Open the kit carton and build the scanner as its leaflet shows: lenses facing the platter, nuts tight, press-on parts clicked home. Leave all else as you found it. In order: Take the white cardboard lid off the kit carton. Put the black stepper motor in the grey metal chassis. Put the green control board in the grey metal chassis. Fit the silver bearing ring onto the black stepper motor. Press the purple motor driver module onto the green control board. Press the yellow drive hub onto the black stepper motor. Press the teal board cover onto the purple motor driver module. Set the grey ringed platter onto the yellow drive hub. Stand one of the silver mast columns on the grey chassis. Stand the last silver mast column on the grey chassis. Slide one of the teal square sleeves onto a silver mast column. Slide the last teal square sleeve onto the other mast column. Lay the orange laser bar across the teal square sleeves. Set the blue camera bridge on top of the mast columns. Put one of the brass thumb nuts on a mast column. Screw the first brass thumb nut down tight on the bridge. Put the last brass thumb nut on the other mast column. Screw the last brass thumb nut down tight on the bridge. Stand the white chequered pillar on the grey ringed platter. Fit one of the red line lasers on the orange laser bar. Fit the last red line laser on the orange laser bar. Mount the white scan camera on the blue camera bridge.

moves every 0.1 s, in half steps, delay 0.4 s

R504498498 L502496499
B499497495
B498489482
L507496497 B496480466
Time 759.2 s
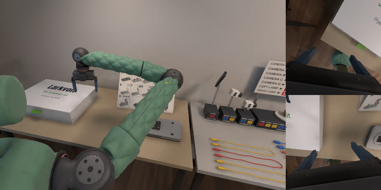C530 R420619453500600500599500514110e542580426 L296616435500600500599500514110e222581335

B494472452
B492465440
R503496496 B491462436
B491462435
B492464438
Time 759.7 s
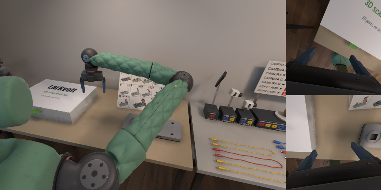C530 R438619451501600500600499506110e554581418 L312616443501600500600499506110e229580345

B494470449
B496478463
B498488480
hold
hold
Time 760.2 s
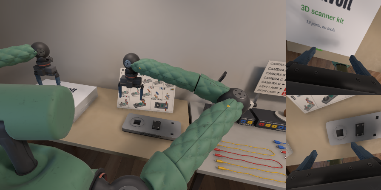C530 R497619436500600500598500482110e603580373 L373616458500600500598500482110e271581386

L497498499
hold
hold
hold
hold
